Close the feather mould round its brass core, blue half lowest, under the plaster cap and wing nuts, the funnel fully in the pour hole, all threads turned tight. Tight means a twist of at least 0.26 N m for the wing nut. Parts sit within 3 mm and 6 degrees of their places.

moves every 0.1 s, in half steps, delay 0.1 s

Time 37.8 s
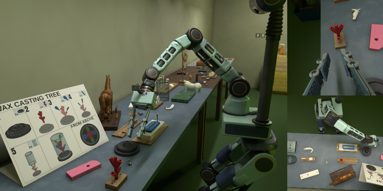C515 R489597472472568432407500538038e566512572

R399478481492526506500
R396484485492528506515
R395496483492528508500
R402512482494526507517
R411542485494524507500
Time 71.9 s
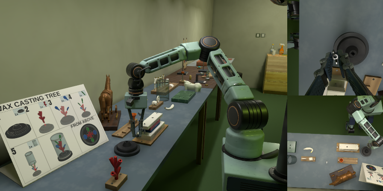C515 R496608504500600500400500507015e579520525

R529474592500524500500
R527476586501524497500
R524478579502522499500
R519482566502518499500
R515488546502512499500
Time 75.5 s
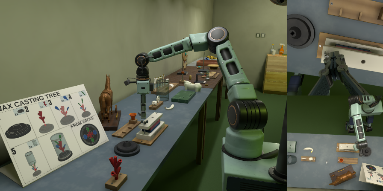C515 R503604537500600500498500600000e586511519

R540508481
R534500456
R517500443500498500500e517478478
R491500441499496498500e493490488
R464500450499496498500e469502498
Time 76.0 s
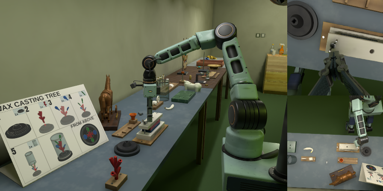C515 R509605527499600500497500600000e591506514

R442502476500496500500
R438502506
R453500537500498500500
R477500555500496500500
R507502560
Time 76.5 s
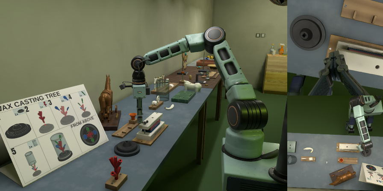C515 R496605530500600500494500600000e580512518

R536502550501496502500
R556500525
R561498496500498500500
R548500465500496500500
R526500444
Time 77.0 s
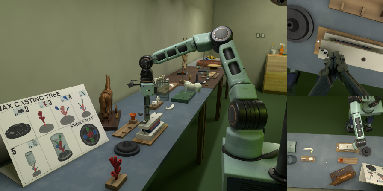C515 R508605533499600500491500600000e591508517

R494500440499496498500
R466500449
R445502477499498498500
R439502504500496500500
R448502532
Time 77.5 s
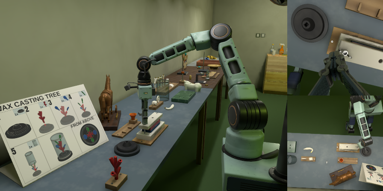C515 R499605524500600500488499599000e583509516

R475500554500498500500
R506500560500496500500
R532502552
R554500525501498502500
R562498498501496502500
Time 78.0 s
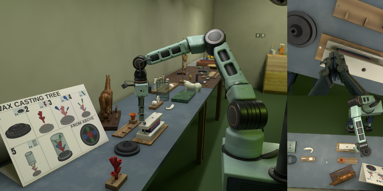C515 R502605536499600500486500599000e586512520

R552498468e547476483
R528500447499498498500
R497502441499496498500
R470500448
R447500472499496498500
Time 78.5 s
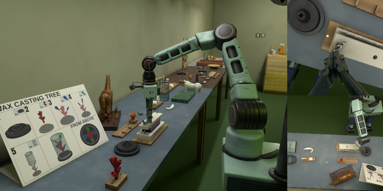C515 R507605525499600501483499598000e590507515

R436500498
R450502530500498500500
R470502554501496502500
R502502562
R529502555500498500500
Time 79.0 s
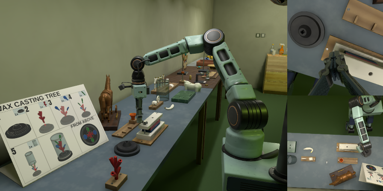C515 R497605533500600500480500598000e581513520

R553500528500496500500
R562500503
R552500470500498500500
R530498446500496500500
R501500439
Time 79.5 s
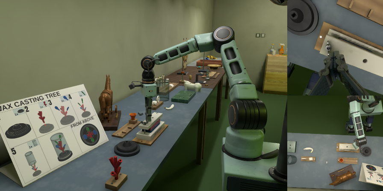C515 R509606531499600500477500597000e592508517

R473500446500496500500
R458500466
R460498486
R476490504500498500500
R495482515
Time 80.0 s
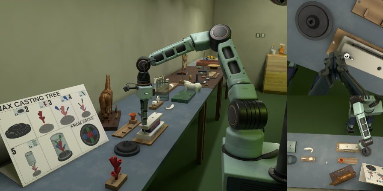C515 R501605523500600500474500597000e586508516

R506484524
R507490527500500500530
R506496526
R504496520
R501498513
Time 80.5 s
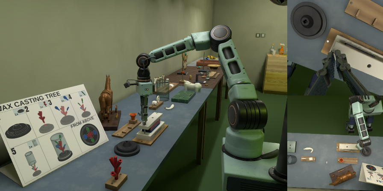C515 R503602529499600500474499597018e587509517

hold
R500500500
hold
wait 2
R500490511499502503500
R498482527496506506500
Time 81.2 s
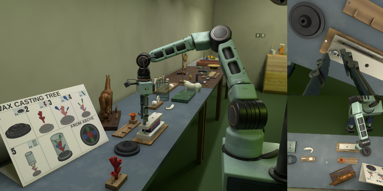C515 R503602530499600501474499597030e588509517

R497486555496512510500
R497496581497516514503
R497504597496518517500
R497510601497520519500
R495516602500522520500
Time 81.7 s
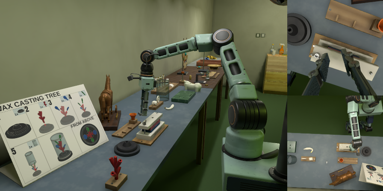C515 R502600549487599497487501599033e593516524

R495518602501522519500
R495518602502520521500
R497520601502520521503
R497520601502520521500
R493520603504522520504
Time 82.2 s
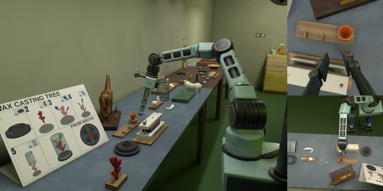C515 R501604577469595501507501600033e597527532

R495520602504522520500
R495522602506520519506
R494528600506520519500
R493534594506520519500
R496536588508520518500
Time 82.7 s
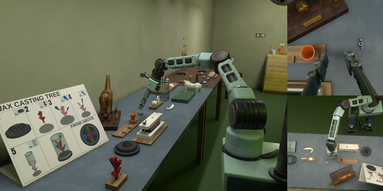C515 R499611605454588511526501597039e596542539

R497534581508518514500
R495526561506512510500
R495516539505506507500
R497506519
hold
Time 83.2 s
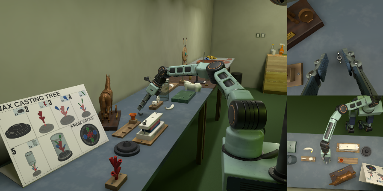C515 R498618622447582520536501593039e594551542

hold
R500500500500502500500
R500500500
hold
R500502500500500500496
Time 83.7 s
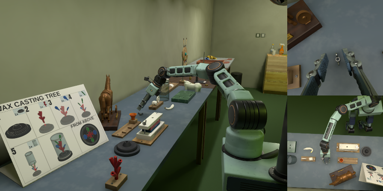C515 R498618622447582521537500593039e594551542

R498512501
R498524501501500502494
R498536501
R499540503
R498536501
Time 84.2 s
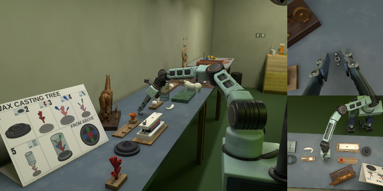C515 R498624622446582521537500593030e594555543

R500524500
R502512499
hold
hold
R500500500502500499479
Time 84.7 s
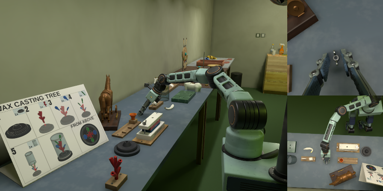C515 R498629622446581521537500593030e594556543

hold
hold
hold
hold
hold
hold
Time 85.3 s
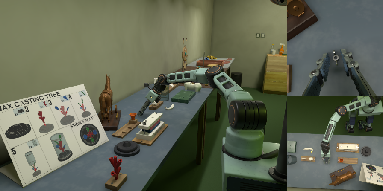C515 R498629622446581522537500593027e594556543

hold
hold
hold
R501490497
R502474495
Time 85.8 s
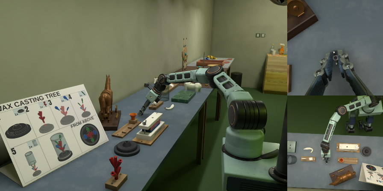C515 R498628622446581522537500593014e595556543

R512462476
R525462444500502500500
R538462419499504503500
R542456409498504501500
R541450407498504501500
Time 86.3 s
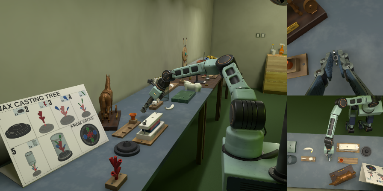C515 R505617606446581524540499592014e609537536

R540448408
R540448410497502499500
R539448410497504499500
R539454410498504501500
R539460410498504501500
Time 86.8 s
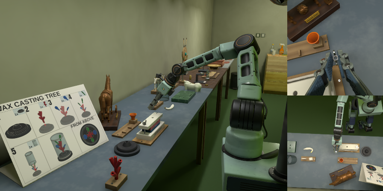C515 R517604582447581527544499590014e622515518

R532470426
R521480446497502499500
R511490469
R504496488
hold
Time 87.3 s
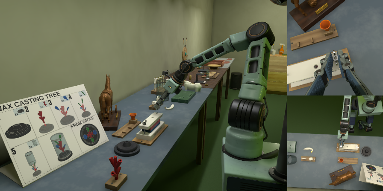C515 R522600569448581527546500589014e626506507

hold
hold
R500512500
R501524502
R500526500
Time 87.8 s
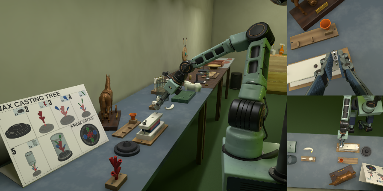C515 R522602569448581526545500589014e625507508

R500520500
R500514500
R500512500502502499500
R500506500502516499500
R497506499499530498500
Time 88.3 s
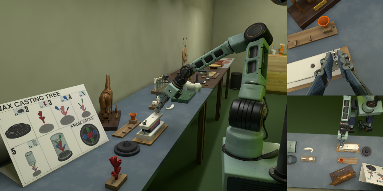C515 R522606569449581530550500587014e621504507

R497506499499536498500
R499508498499538498500
R499506498499538498500
R498502501497534497500
R498498501497522499500
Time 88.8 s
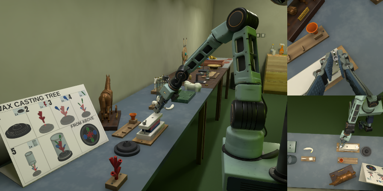C515 R522606569462581545575499566014e596491491

R500494500
R501492502
hold
hold
R500494500501500502511
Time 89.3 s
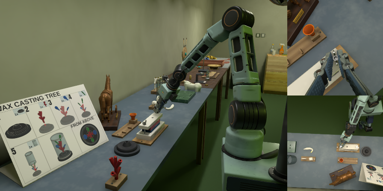C515 R522606569463581545578500563014e594491490

R500492500
R500476500
R500468500497500499492
R502478506487500490500
R504496509476500480476
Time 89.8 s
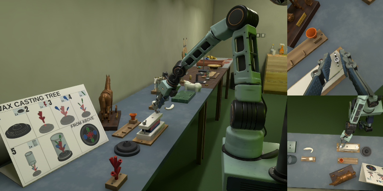C515 R522600569465584542578500563016e600491491

R504504514470500476500
R503506512468498476500
R505506511471498477500
R505504513470500476500
R505504511470500476500
